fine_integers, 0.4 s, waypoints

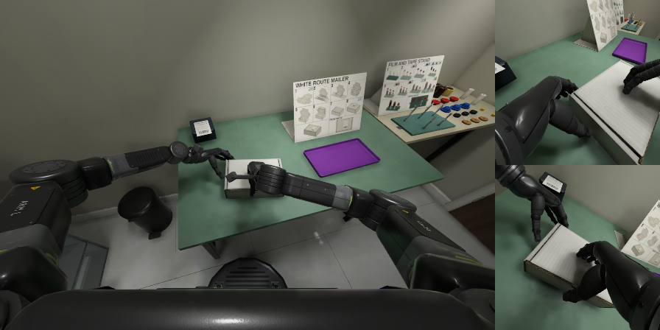R 417 -14 94, 3 14 -99, 100 4 4, 85, tips 15 -3 124, 21 95 125, 4 99 125, -13 97 121, -28 95 107. L 514 92 61, -26 -59 -77, -92 40 0, 89, tips 15 5 125, 21 -98 126, 4 -99 125, -13 -99 121, -27 -96 107. Base. Head 0 52. Camera 70 1 645, 62 0 -79, 0 -100 0
41729,-1430,9397,-21207,-22100,-1883,8460,1473,-255,12441,2131,9536,12510,381,9874,12487,-1255,9669,12141,-2775,9514,10698,51430,9197,6056,13814,-20989,5001,8859,1485,508,12458,2098,-9826,12563,410,-9877,12483,-1261,-9887,12136,-2709,-9575,10658,0,0,0,-9,8996

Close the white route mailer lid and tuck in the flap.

41712,-1444,8661,-21109,-21861,-1471,8521,1479,-277,12443,2126,9570,12505,374,9876,12555,-1253,9619,12148,-2814,9769,10637,51428,9189,6045,13809,-20981,4999,8811,1492,500,12461,2095,-9812,12566,390,-9825,12467,-1257,-9890,12132,-2793,-9922,10477,4,4,2,14,8990
